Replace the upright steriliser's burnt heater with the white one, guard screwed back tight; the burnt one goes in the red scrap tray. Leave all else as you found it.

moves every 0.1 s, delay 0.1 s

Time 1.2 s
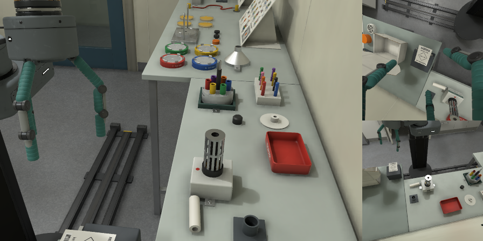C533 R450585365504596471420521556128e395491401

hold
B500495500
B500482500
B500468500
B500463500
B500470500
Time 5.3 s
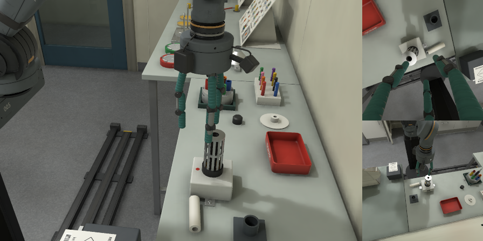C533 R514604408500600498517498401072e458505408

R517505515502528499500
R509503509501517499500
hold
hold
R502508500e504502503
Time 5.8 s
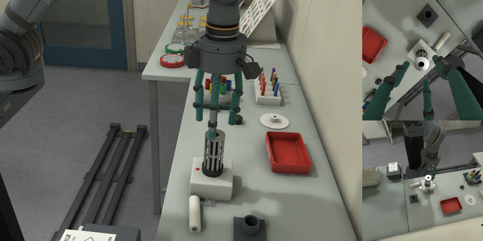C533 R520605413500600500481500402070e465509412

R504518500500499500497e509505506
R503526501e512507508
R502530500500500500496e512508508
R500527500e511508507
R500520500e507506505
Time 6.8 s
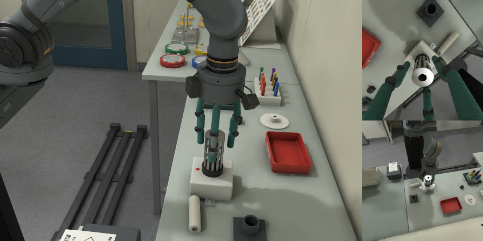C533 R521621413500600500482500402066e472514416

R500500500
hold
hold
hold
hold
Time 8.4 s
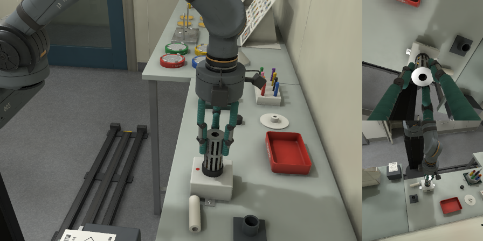C533 R521621413500600500588500452044e472514414

R500500499500441500500
R500500499500441500500
R500500499500441501500
R500500499500441501500
R500500499500442501500
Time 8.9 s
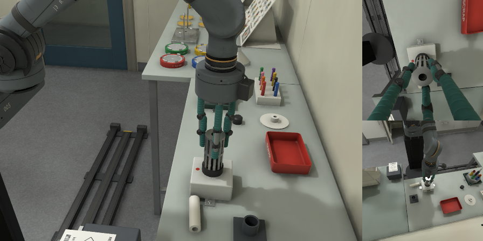C533 R521621413500600500582500558044e471515412

R500500499500441501500
R500500499500442500500
R500500499500442500500
R500500499500442501500
R500500499500441501500
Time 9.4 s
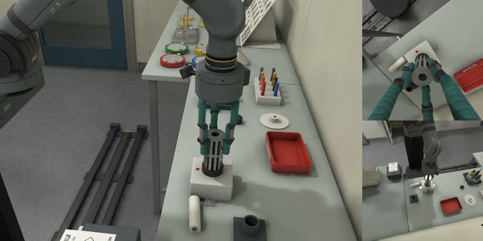C533 R521621413500600500485500599044e470516411

R500500499500441500500
R500500499500441500500
R500500499500442500500
R500500499500441500500
R500500499500441500500
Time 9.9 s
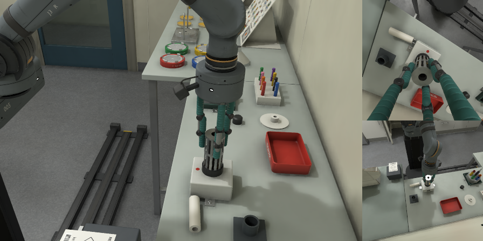C533 R521621413500600500409500541044e470517410

R500500499500441500500
R500500499500442500500
R500500499500446500500
R500500499500466500500
R500500499500488500500
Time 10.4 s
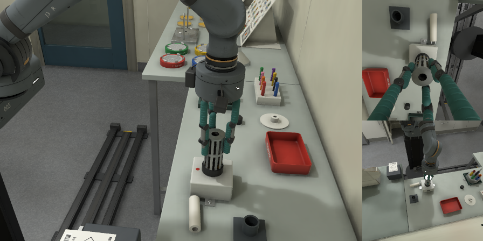C533 R521621413500600500429500429044e469517409

hold
hold
R500500499500501500512
hold
hold
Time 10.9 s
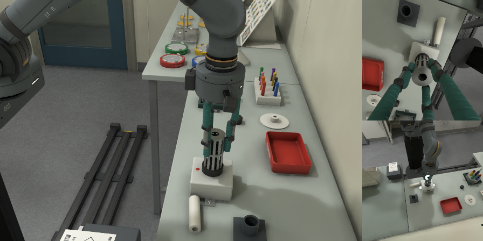C533 R521621413500600500437500422044e469517409

hold
R500500501500504500500
R500500501500525500500e500502499
R500500501500547500500
R500500500500557500500
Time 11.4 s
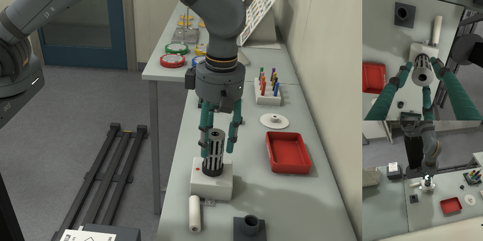C533 R521621413500600500431500427056e469518408

R500500500500559500500
R500500500500559500500
R500500500500559500500
R500500500500558500500
R500500501500558500500
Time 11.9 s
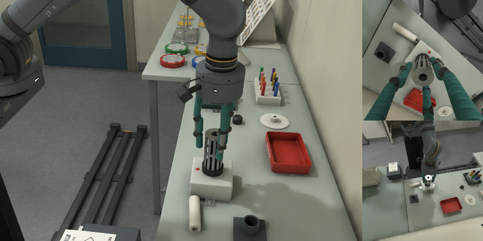C533 R521621413500600500407500537056e470517409

R500500500500559500500
R500500500500560500500
R500500500500560500500
R500500500500558500500
R500500500499558500500
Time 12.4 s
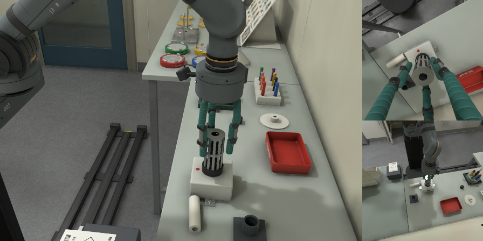C533 R521621413500600500493500600056e470516411

R500500500499558500500
R500500500500558500500e500500500
R500500500500559500500
R500500499500560500500
R500500501500559500500
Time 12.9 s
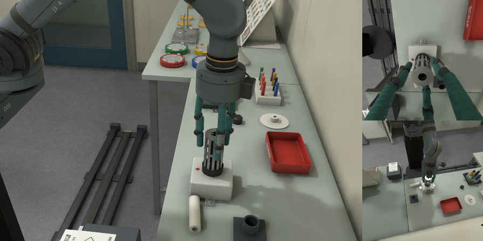C533 R521621413500600500580500559056e471515412

R500500501499558500500
R500500500499555500478
R500500500500534499500
R500500500500511499500
hold
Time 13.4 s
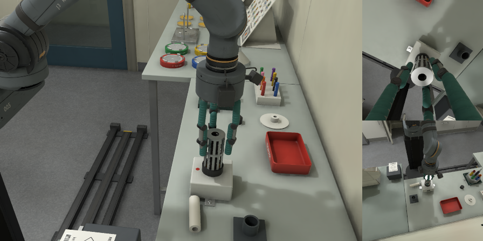C533 R521621413500600500590500457048e471514414

hold
hold
hold
hold
R500500499500496500500
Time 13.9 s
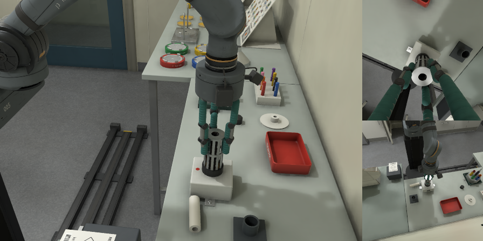C533 R521621413500600500590500456042e471514414

R500500499500475500500
R500500499500453500500
R500500499500443500500
R500500499500441500500
R500500499500441500500
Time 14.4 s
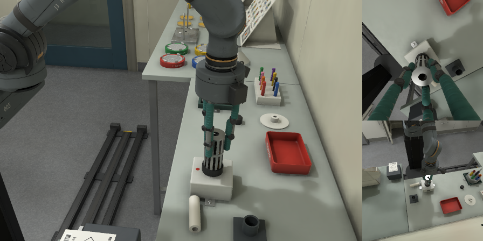C533 R521621413500600500599500513043e471514413

R500500499500441500500
R500500499500441500500
R500500499500441500500
R500500499500441500500
R500500499500442500500
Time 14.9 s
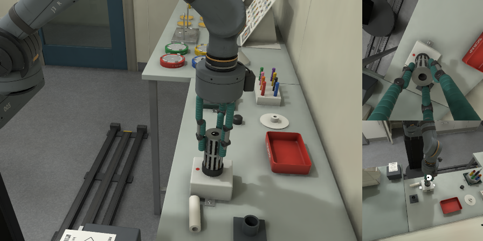C533 R521621413500600500530500595043e471515411

R500500499500441500500
R500500499500441500500
R500500499500441500500
R500500499500441500500
R500500499500441500500
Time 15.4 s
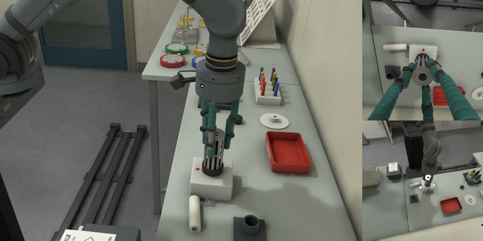C533 R521621413500600500436500577043e470516410

R500500499500442500500
R500500499500441500500
R500500499500441500500
R500500499500441500500
R500500499500445500500
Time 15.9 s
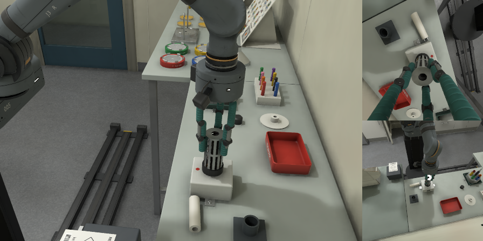C533 R521621413500600500406500465043e470517409

R500500499500467500500
R500500499500488500500
hold
hold
R500500499500501500513
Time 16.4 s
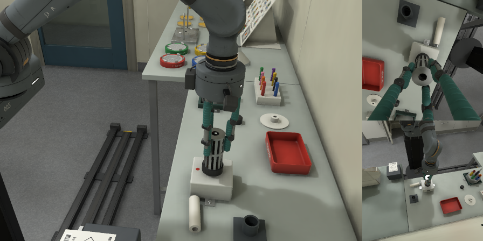C533 R521621413500600500437500422043e469517409

hold
hold
hold
R500500501500504500500
R500500501500525500500e499502499
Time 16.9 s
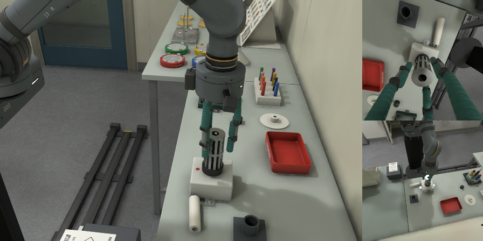C533 R520621413500600500437500422056e469517409

R500500500500547500500
R500500500500557500500
R500500500500559500500
R500501501500559500500
R500500500500559500500
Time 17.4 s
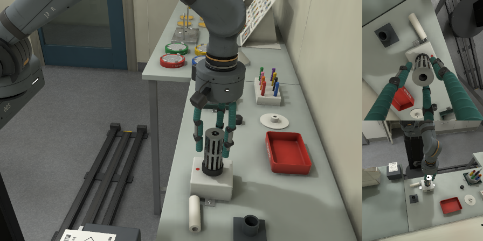C533 R521621413500600500400500493056e469517409

R500500500500559500500
R500500500500559500500
R500500500500559500500
R500500501500558500500
R500500500499559500500
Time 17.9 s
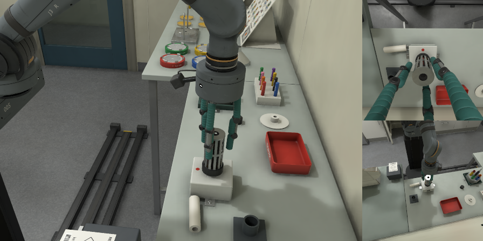C533 R521621413500600500450500587056e470516410

R500500500499559500500
R500500500500559500500
R500500500500559500500
R500500500500558500500e500499500
R500500500499558499500
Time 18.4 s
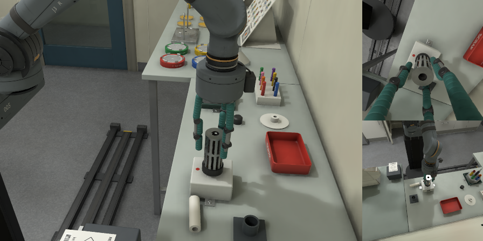C533 R520621413500600500557500582056e471515412

R500500499499559499500
R500500500500559500500
R500500501500559500500
R500500500500555500478
R500500500500534500500
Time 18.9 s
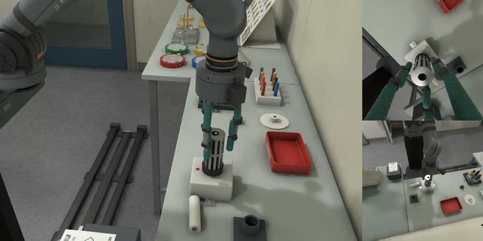C533 R520621413500600500599500485056e471514413

R500500500500512500500
hold
hold
hold
R500500500499495500500
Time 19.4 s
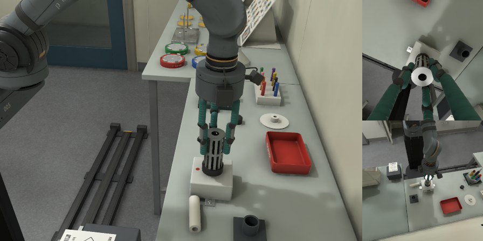C533 R520621413500600501589500455045e471514413

R500500500499475500500
R500500499500453500500
R500500499500443500500
R500500499500441500500
R500500499500440500500
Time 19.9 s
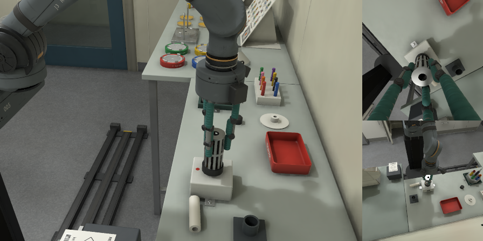C533 R521621413500600500600500502044e471514413

R500500499500441500500
R500500499500441500500
R500500499500441500500
R500500499500441500500
R500500499500441500500
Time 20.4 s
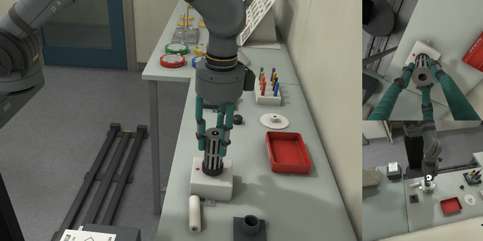C533 R521621413500600500531500595044e470515411

R500500499500441500500
R500500499500442500500
R500500499500441500500
R500500499500441500500
R500500499500441500500
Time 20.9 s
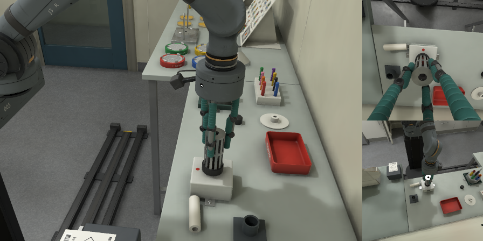C533 R521620413500600500427500569044e470516410

R500500499500442500500
R500500499500441500500
R500500499500441500500
R500500499500441500500e498504496
R500500499500445500500
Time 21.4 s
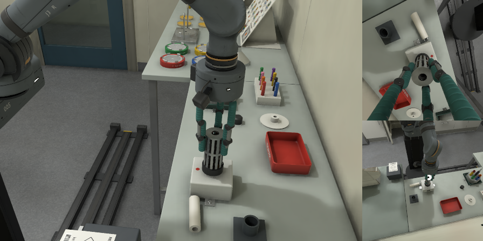C533 R521620413500600500406500465044e469517409

R500500499500466500500
R500500499500488500500
hold
hold
R500500499500500500512
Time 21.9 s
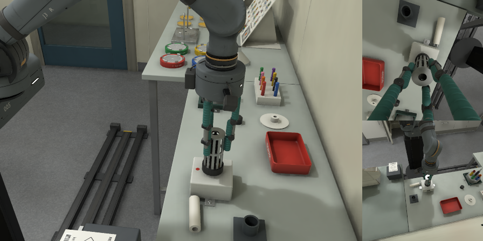C533 R521620413500600500437500422044e469518408

hold
hold
hold
R500500501500505500500
R500500501500525500500
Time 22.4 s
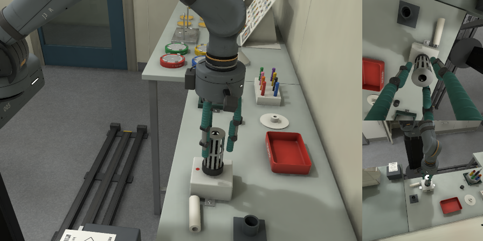C533 R520620413500600500437500422056e469518408

R500500501500547500500
R500500501500557500500
R500500500500559500500
R500500500500559500500
R500500500500559500500
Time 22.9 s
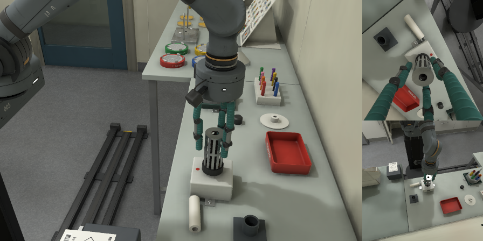C533 R521620413500600500400500504056e469517409

R500500500500559500500
R500500500500558500500
R500500500500558500500
R500500500500558500500
R500500500500559500500
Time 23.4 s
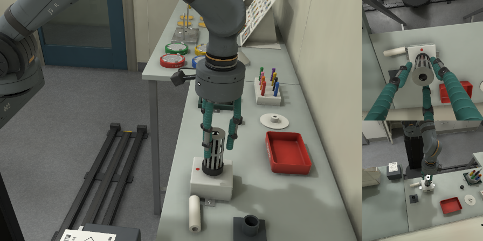C533 R521620413500600500450500587056e470516410

R500500500500559500500e500500500
R500500500500559500500
R500500500500558500500
R500500500500558500500
R500500501499559500500
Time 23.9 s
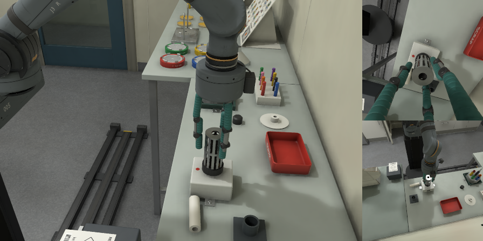C533 R521620413500600500565500576056e470515411

R500500500499559500500
R500500500500560500500
R500500500500559500500
R500500500500555500478
R500500500499534500500
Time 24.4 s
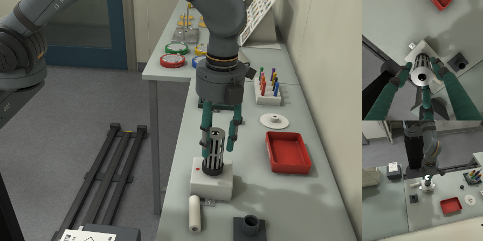C533 R521620413500600500597500474056e471514413

R500500500499511500500
hold
R500500499500500500500
hold
R500500499500496500500
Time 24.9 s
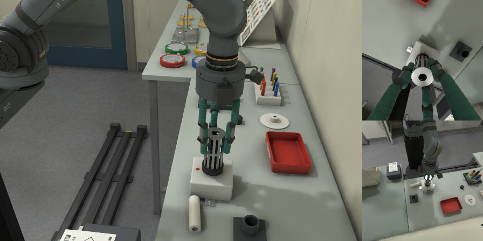C533 R521620413500600500589500455045e471514414

R500500499500475500500
R500500499500452500500
R500500499500442500500
R500500499500441500500
R500500499500442500500
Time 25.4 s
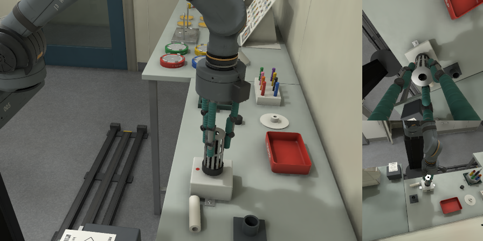C533 R521620413500600500599500514043e471514413

R500500499500441500500
R500500499500441500500
R500499499500441500500
R500499499500442500500
R500499499500441500500
